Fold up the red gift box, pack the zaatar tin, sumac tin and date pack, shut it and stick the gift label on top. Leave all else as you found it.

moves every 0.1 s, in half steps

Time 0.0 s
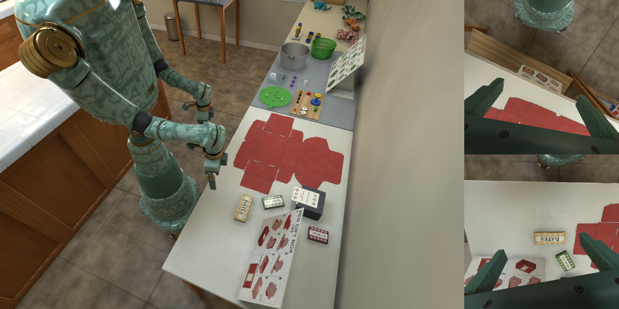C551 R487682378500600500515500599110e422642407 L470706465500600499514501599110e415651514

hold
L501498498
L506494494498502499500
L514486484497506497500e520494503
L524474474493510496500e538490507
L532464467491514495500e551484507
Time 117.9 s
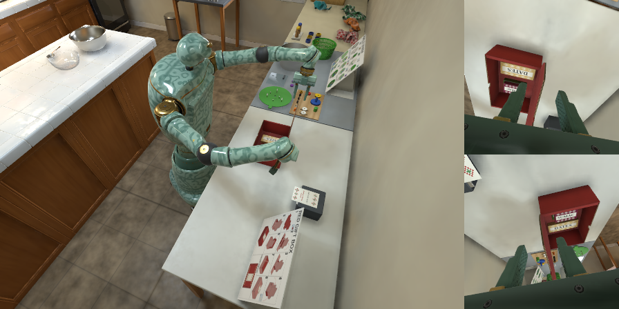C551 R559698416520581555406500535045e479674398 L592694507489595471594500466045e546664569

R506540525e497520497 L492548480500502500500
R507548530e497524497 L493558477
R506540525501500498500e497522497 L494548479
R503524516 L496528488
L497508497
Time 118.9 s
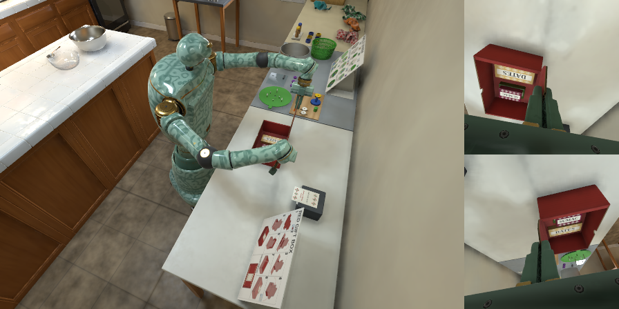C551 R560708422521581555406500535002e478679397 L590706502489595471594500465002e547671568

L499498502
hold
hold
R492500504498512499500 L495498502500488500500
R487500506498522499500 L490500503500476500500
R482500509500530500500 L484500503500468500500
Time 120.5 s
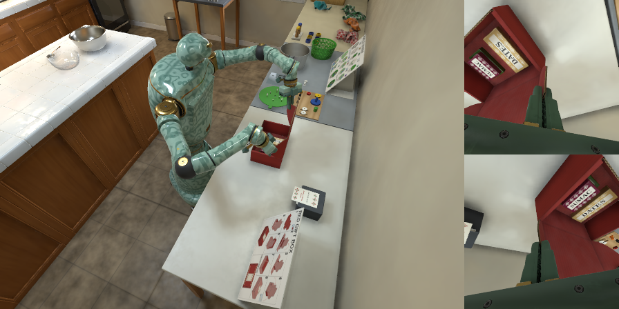C551 R551708430554580524459500591002e459678385 L581706501513595472591500542002e546668583

R493502521499538502500 L484502490499462502500
R495502520499538502500 L487502489501462503500
R497502520499538502500 L487502489501462503500
R499502521499538502500 L487502487502462501500
R499502521499540502500 L487502487500462500500
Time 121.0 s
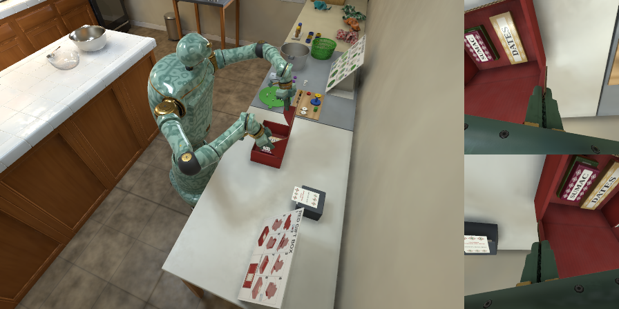C551 R550708436559580504493500600002e463675387 L577706499522595478570500571002e545663580

R502502520499540502500 L488502485499462502500
R504502518499538502500 L488502485499462502500
R506502519499538502500 L491500484500462500500
R506502519497540501500 L491502484500462500500
R506504519498540499500e546464539 L491502484498462499500
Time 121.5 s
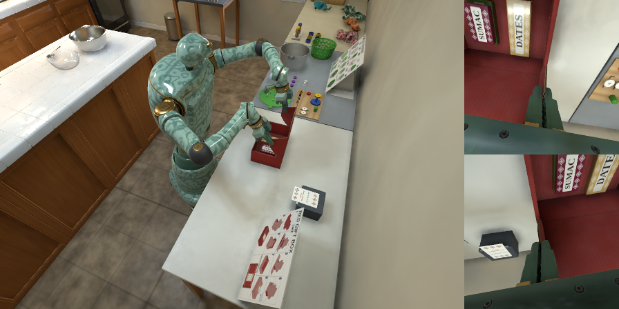C551 R551708441557580483529500596002e474668394 L574707495529595487540500591002e545657574

R502506518498536495500 L488504485498464495500
R494514517494528485500 L482510492494474485500
R485520514489518475500 L475516500489486475500
R477524511487506470500 L470520507489496469500
R475526506485498470500 L471522511490502467500
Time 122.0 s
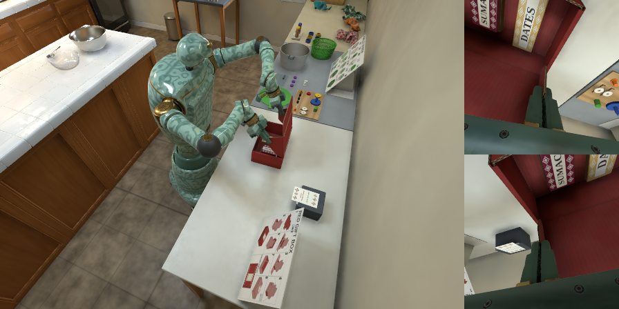C551 R548712446566568467548497588002e480666400 L569710494547587487521503598002e544654574

R474528502485492470500 L472524514490506467500
R474528502484490471500 L474526514492510468500
R478524501484492478500 L479522512494510475500
R485516501488494485500 L484516509498510482500
R492508499494496492500 L492508506499506491500
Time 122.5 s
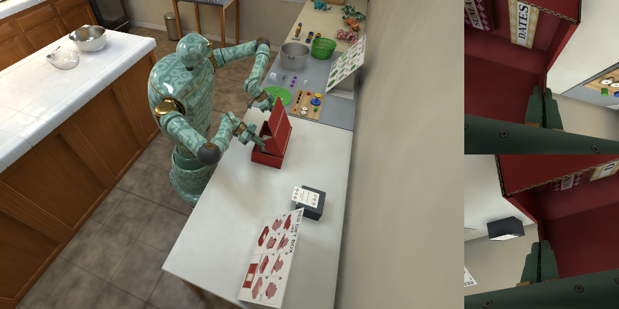C551 R543718446582545466540497592002e479675398 L564715497567570477530503595002e544657578

L495504502
L497502501500500500500
R499500502
L497500501
L497500501499500502524
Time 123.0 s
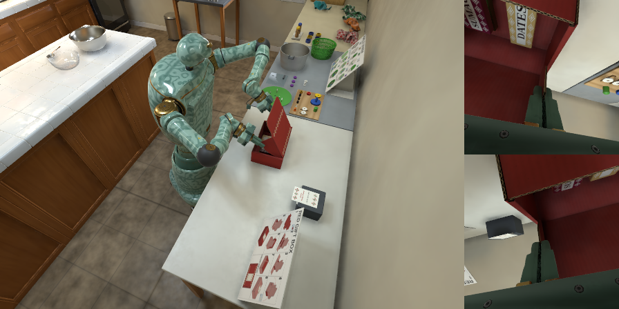C551 R542719446583544466539497592002e479676398 L564716498568569476531503595002e545658578

L496496501
R498500499497500501500 L489492502
L471476511502500505500
L455466521504500512500
L464468538507500522500
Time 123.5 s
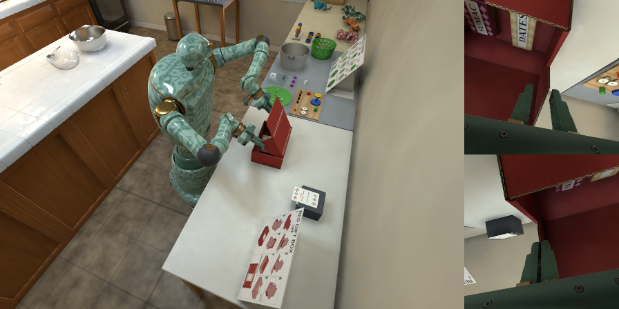C551 R542719446583544466539498592002e479676397 L558712500565572477531503595026e543654580

R499500502 L488476555509500529540
L510480563512502532540
L522478558513506530524
L529468539513516519500
L529456520511528506500
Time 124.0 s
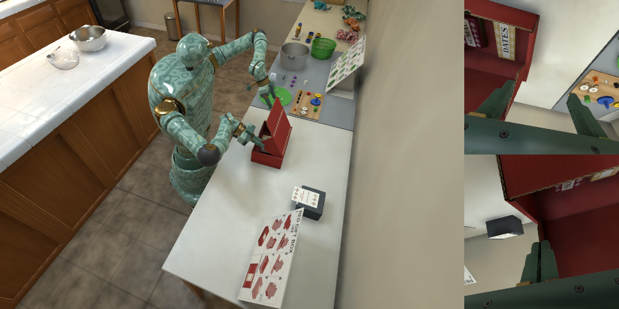C551 R542719446583544466539498592002e479676398 L560705513545587482536501593080e539652595

L529448508511536499500
L530444504509536499500
L531444502509536499500
L530444500510536497500
L528448493508538496500
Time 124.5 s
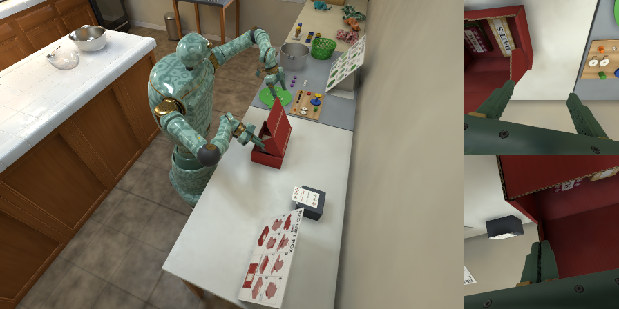C551 R542719446583544466539498592002e479676398 L568691514539589476564493576080e537651599

L525452483507538498500
L520460471509536499500
L516464459509536499500
L515468450510536497500
L514470448508536496500
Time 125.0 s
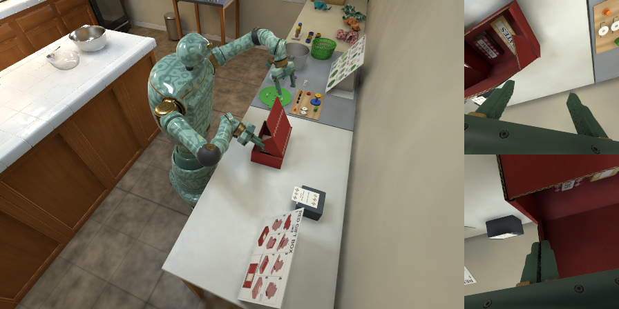C551 R542719446583544466539498592002e479676398 L573681505531591471586487550080e540650590

L510472444507536498500
L508476446507536498500
L502482446510536497500
L494490443508536496500
L486498442507536498500
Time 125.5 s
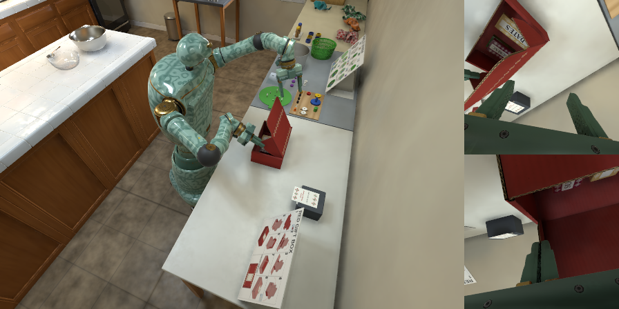C551 R542719446583544466539498592002e479676398 L574675491522592469597483517080e542649573

L481506443507538498500
L477508444507538498500
L475512443509536499500
L474510445508534496500
L473514449508534496500
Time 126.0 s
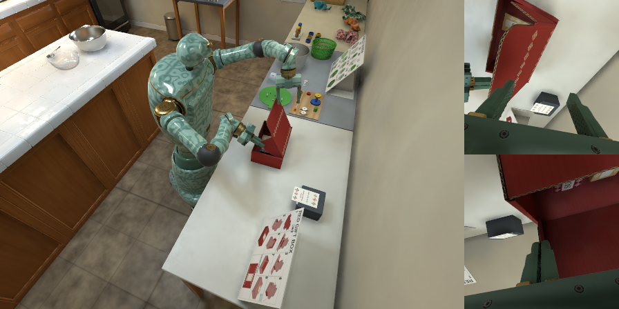C551 R542719446583544466539498592002e479676398 L569678476512595470597482483080e541651557

L469522468508526501500
L462532487509516503500
L461542504512508508500
L461550510516504510500
L466560512517502512500
